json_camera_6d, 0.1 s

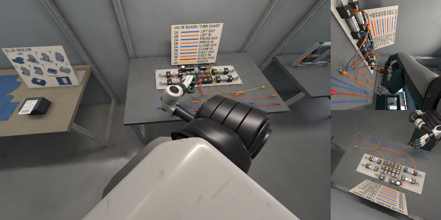R 173 -136 657, 79 15 59, 0 -97 26, 2, tips 17 34 106, 22 56 108, 6 45 63, -10 43 56, -22 42 51. Base. Head -45 60. Camera 695, 0 -50 -87
{"arm": {"position": [0.173, -0.136, 0.657], "rotation": [-0.609, 0.207, 0.766, -0.003, -0.966, 0.259], "gripper": 0.002, "thumb": [0.017, 0.034, 0.106], "index": [0.022, 0.056, 0.108], "middle": [0.006, 0.045, 0.063], "ring": [-0.010, 0.043, 0.056], "little": [-0.022, 0.042, 0.051]}, "base": [0.000, 0.000, 0.000], "head": [-0.784, 1.047]}

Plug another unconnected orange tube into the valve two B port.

{"arm": {"position": [0.174, -0.136, 0.657], "rotation": [-0.608, 0.208, 0.766, -0.003, -0.966, 0.260], "gripper": 0.000, "thumb": [0.018, 0.042, 0.102], "index": [0.020, 0.048, 0.104], "middle": [0.006, 0.045, 0.063], "ring": [-0.011, 0.042, 0.056], "little": [-0.021, 0.042, 0.051]}, "base": [0.000, 0.000, 0.000], "head": [-0.783, 1.047]}
